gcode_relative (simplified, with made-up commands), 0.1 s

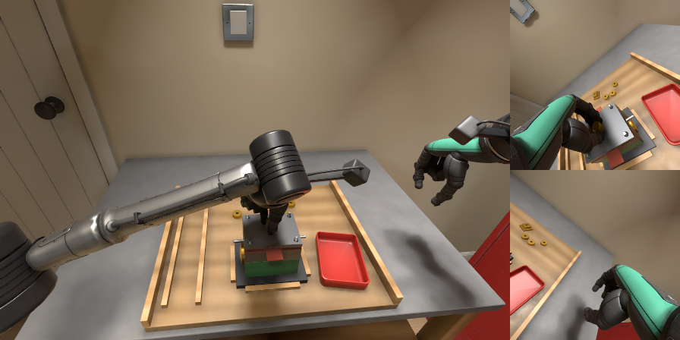R 491 -371 184, 0 1 -100, 100 1 0, 19, tips 15 23 124, 16 71 125, 6 43 74, -10 40 66, -21 39 59. L 476 -68 138, 0 0 -100, -100 -2 0, 11, tips 15 -34 125, 25 -61 126, 6 -58 125, -10 -40 58, -21 -40 53. Base. Camera 152 -8 484, 82 -8 -57, -9 -100 1

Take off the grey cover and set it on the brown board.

T1 G91 G1 X0.0 Y0.0 Z0.0 A0.0 B0.0 C0.0 S19.0
T2 G91 G1 X0.1 Y-0.1 Z4.8 A0.0 B0.0 C0.0 S0.0
T2 M100 (thumb) 0.1 -1.6 -1.0
T2 M100 (index) -0.2 1.1 -0.5
